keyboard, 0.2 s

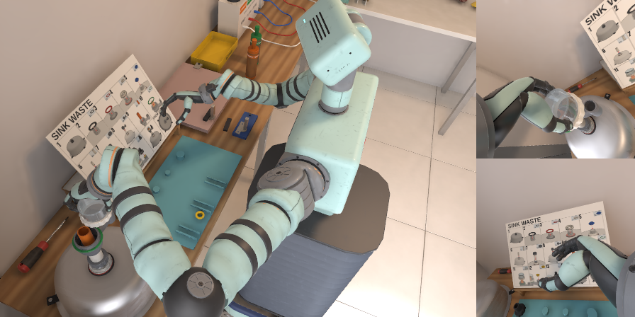R -156 795 805, -50 51 -70, -81 0 59, 48, tips 13 9 104, 18 70 105, 4 70 105. L -283 733 440, 1 100 0, 100 -1 -5, 55, tips 13 -8 104, 20 -75 105, 5 -75 105. Base. Camera 1839, 5 77 63, 100 -6 0

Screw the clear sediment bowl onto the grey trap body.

R> a12 f1 s45 q3 L> a19 f7 s29 q1 x15
